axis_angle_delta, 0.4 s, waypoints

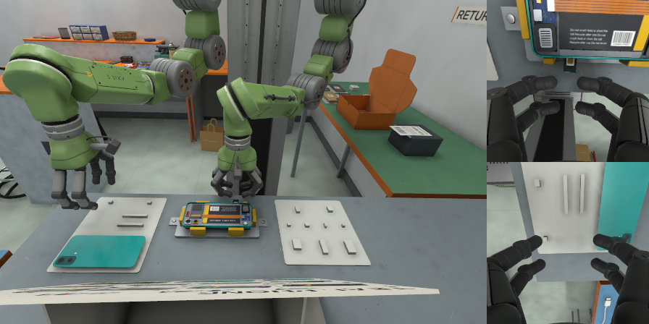R 476 -394 84, 0 0 -100, 100 0 0, 64, tips 18 -40 142, 18 40 142, -18 40 142, -18 -40 142. L 400 -77 24, 0 0 -100, 1 -100 0, 22, tips 18 18 131, 18 -20 131, -18 -18 131, -18 18 131. Base. Camera 861 -71 440, -82 2 -57, 0 100 3

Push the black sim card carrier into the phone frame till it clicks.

right position: 0.0 0.0 0.0; rotation: -0.43 -0.85 -0.32 0.5; gripper: 6.4; thumb: 0.0 0.0 0.0; index: 0.0 0.0 0.0; middle: 0.0 0.0 0.0; ring: 0.0 0.0 0.0
left position: 0.0 0.6 -0.4; rotation: 0.07 0.10 0.99 1.5; gripper: 2.3; thumb: 0.0 0.2 0.0; index: 0.0 0.1 0.0; middle: 0.0 -0.2 0.0; ring: 0.0 0.2 0.0
base: 0.0 0.0 0.0
